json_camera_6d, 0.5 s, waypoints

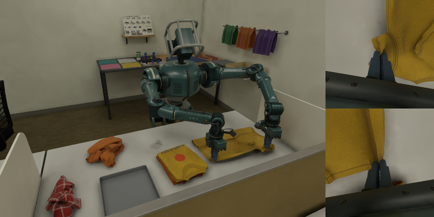R 258 247 987, 2 92 38, 34 35 -87, 4. L 546 193 1030, 2 92 39, -9 -39 92, 4. Base. Camera 706, 0 -89 -46
{"right": {"position": [0.258, 0.247, 0.987], "rotation": [0.939, -0.148, 0.309, 0.342, 0.352, -0.871], "gripper": 0.004}, "left": {"position": [0.546, 0.193, 1.030], "rotation": [-0.996, 0.057, -0.074, -0.091, -0.391, 0.916], "gripper": 0.004}, "base": [0.000, 0.000, 0.000]}

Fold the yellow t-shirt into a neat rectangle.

{"right": {"position": [0.253, 0.232, 0.994], "rotation": [0.940, -0.143, 0.310, 0.340, 0.293, -0.894], "gripper": 0.003}, "left": {"position": [0.532, 0.157, 1.050], "rotation": [-0.961, 0.133, -0.242, -0.272, -0.314, 0.909], "gripper": 0.003}, "base": [0.000, 0.000, 0.000]}
